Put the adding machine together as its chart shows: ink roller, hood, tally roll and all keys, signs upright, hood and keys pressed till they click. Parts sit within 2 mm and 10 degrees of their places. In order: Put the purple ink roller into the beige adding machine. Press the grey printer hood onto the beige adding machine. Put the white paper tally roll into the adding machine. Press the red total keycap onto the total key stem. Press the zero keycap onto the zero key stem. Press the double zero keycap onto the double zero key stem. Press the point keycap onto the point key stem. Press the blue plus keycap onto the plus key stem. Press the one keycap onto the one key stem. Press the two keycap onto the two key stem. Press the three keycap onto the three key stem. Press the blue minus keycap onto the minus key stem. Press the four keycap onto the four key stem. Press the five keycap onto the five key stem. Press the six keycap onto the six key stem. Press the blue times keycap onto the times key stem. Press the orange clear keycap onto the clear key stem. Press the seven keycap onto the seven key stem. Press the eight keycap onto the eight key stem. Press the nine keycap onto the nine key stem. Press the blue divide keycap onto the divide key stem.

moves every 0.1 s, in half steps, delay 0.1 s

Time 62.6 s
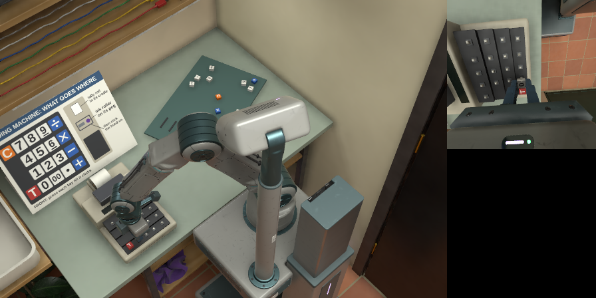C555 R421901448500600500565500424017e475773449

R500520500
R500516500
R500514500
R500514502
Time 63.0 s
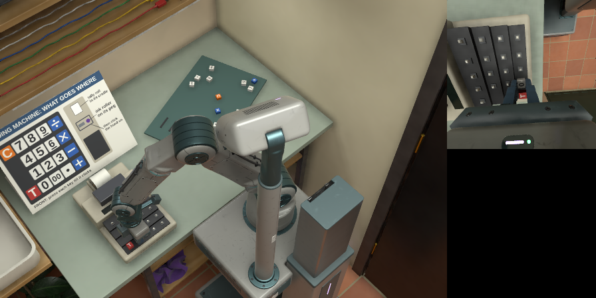C555 R421904448500600500565500424017e472774448

R500514502
R500518502
hold
R500516500
R500508500
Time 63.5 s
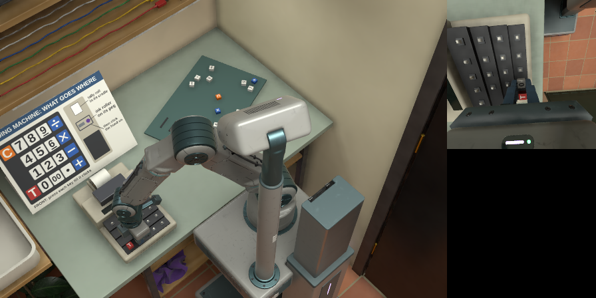C555 R421905448500600500565500424017e472774448

R500500500
R500498502
Re503500493
hold
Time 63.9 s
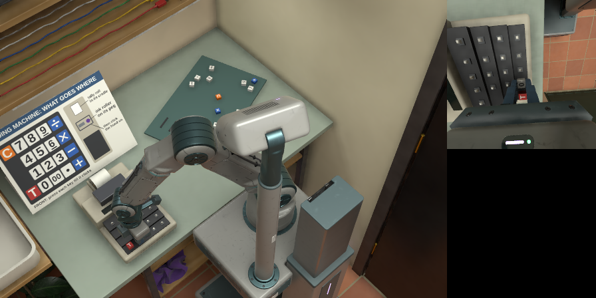C555 R421905448500600500565500424017e472774448

hold
R500498502500500500510
R500498502500500500505
hold
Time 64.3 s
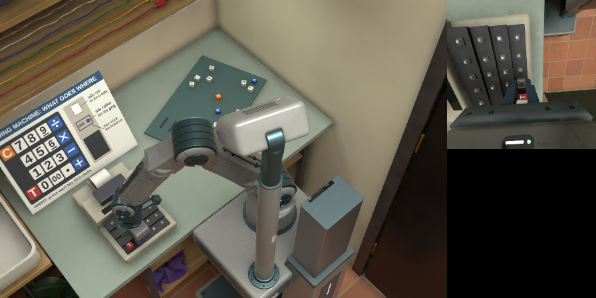C555 R421905448500600500565500424028e472774448

hold
R500496500
R504474509
R509452525
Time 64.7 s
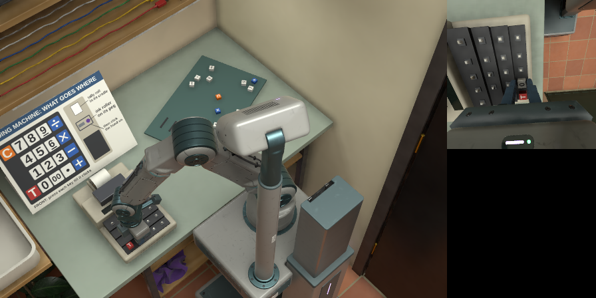C555 R421904449500600500565500424022e474773448

R520448561500504500500
R530460598500508500506
R536478619500514500500
R539494625500522500500
